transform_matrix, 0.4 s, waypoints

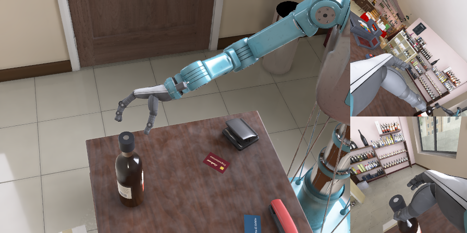R 482 -663 1262, 81 -13 -57, -15 -99 1, 78, tips 15 0 125, 21 93 126, 4 93 125. L 471 115 1359, 1 -100 6, -100 -1 6, 96, tips 15 12 123, 21 -106 124, 4 -106 125. Camera 1190 -305 2272, -60 -20 -78, -35 94 3
right matrix: 0.563 -0.153 0.812 0.482 -0.080 -0.988 -0.130 -0.663 0.822 0.008 -0.569 1.262; gripper: 0.078; thumb: 0.015 0.000 0.125; index: 0.021 0.093 0.126; middle: 0.004 0.093 0.125
left matrix: 0.058 -0.998 0.015 0.471 0.061 -0.011 -0.998 0.115 0.996 0.059 0.060 1.359; gripper: 0.096; thumb: 0.015 0.012 0.123; index: 0.021 -0.106 0.124; middle: 0.004 -0.106 0.125

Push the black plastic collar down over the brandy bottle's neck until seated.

right matrix: 0.566 -0.154 0.810 0.432 -0.082 -0.988 -0.130 -0.656 0.820 0.007 -0.572 1.306; gripper: 0.079; thumb: 0.016 -0.001 0.125; index: 0.021 0.094 0.126
left matrix: 0.058 -0.998 0.015 0.471 0.061 -0.012 -0.998 0.115 0.996 0.059 0.060 1.359
